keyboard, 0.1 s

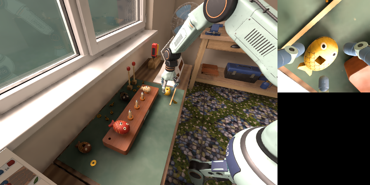R 193 536 706, 1 100 -1, -100 1 7, 68, tips 0 -41 146, 36 21 146, -36 21 146. Base. Camera 592, -1 63 78, 100 1 0

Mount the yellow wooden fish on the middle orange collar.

> f6 x7 thumb 0 2 0 index -1 -1 0 middle 1 -1 0
